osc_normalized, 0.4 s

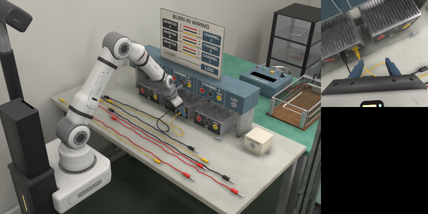R 664 -73 96, 41 -14 -90, -35 -94 -1, 63. Camera -623 -1156 1173, 61 59 -53, 69 -73 -1

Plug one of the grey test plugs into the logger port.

[-0.192, -0.291, -0.012, -0.004, 0.006, -0.452, -0.15]
